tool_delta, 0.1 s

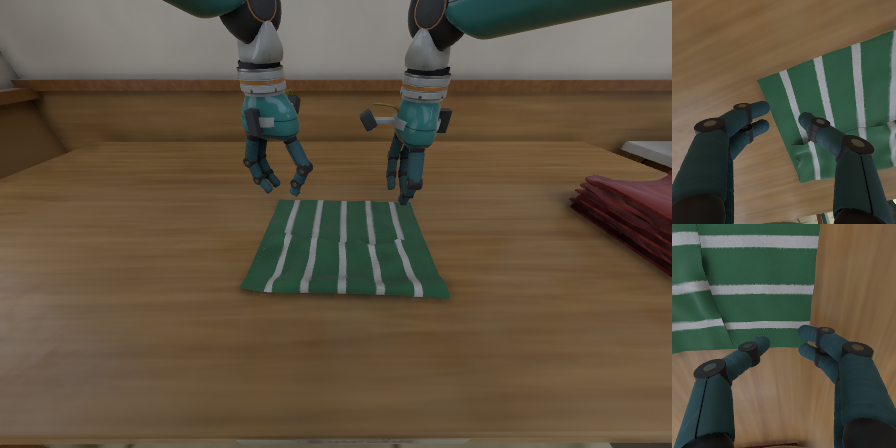R 117 202 361, -1 100 5, 0 -5 100, 31, tips 0 -25 145, 12 24 147, -12 24 146. L -97 195 365, 1 100 5, 91 1 -41, 32, tips 0 25 145, 12 -24 147, -12 -24 146. Base. Head 0 38. Camera 1058, 0 62 79, 100 0 0

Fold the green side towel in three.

R500505501501500501499t500500500i500501500m500500500 L505499502500499519501t500501500i500499500m500500500 B500500500
